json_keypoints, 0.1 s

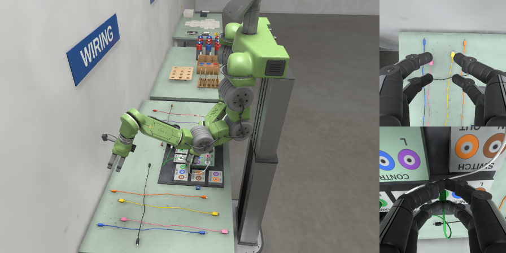R 272 42 874, 30 2 -95, 1 100 2, 0, tips 18 -1 146, 18 7 148, -18 8 146, -18 -8 146. L 566 335 1123, 41 0 -91, 0 -100 0, 29, tips 18 23 147, 18 -23 147, -18 -23 147, -18 23 147. Base. Camera 186 1134 1925, 7 -80 -59, -100 -8 0
{"right": {"points": [235.6, 39.8, 988.5, 272.0, 31.7, 874.0, 272.2, 51.7, 874.4], "thumb": [18.4, -0.9, 146.0], "index": [18.4, 7.4, 147.5], "middle": [-18.4, 7.6, 146.3], "ring": [-18.4, -7.8, 146.0]}, "left": {"points": [517.4, 334.8, 1232.4, 566.4, 310.6, 1122.8, 566.4, 360.1, 1123.0], "thumb": [18.4, 22.8, 146.8], "index": [18.4, -22.7, 146.8], "middle": [-18.4, -22.7, 146.6], "ring": [-18.4, 22.8, 146.8]}, "base": [0.0, 0.0, 0.000]}

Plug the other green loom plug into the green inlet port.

{"right": {"points": [255.1, 36.1, 988.9, 291.8, 28.1, 874.6, 291.9, 48.1, 874.9], "thumb": [18.4, 37.9, 112.6], "index": [18.4, -45.7, 94.7], "middle": [-18.4, -42.8, 97.6], "ring": [-18.4, 41.7, 99.2]}, "left": {"points": [517.6, 335.1, 1232.3, 566.5, 310.9, 1122.6, 566.6, 360.3, 1122.8], "thumb": [18.4, 22.5, 146.8], "index": [18.4, -22.5, 146.7], "middle": [-18.4, -22.8, 146.6], "ring": [-18.4, 22.7, 146.8]}}
